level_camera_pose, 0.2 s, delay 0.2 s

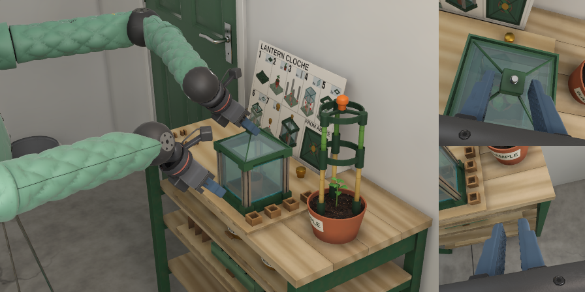R -35 735 1181, 57 74 35, 52 0 -86, 16. L 51 744 1498, 57 74 35, 52 0 -86, 40. Base. Camera 970, -2 47 88, 100 4 0
R491684545557574535552500414016 L513686625557574535552500414040 B500500500

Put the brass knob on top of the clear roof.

R491684545557574534551500414016 L513682625555577531547503412048
